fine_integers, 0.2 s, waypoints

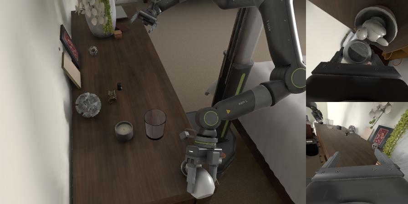R 351 -329 80, 62 78 -7, 76 -57 31, 110. L 376 645 46, 29 70 -66, -87 -10 -49, 75. Camera 600 920 725, -18 -69 -70, -97 24 1
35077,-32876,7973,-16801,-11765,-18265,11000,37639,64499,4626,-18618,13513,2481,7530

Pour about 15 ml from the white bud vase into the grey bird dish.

35076,-32868,7977,-16789,-11762,-18279,11000,37636,64559,4630,-18550,13478,2520,6550
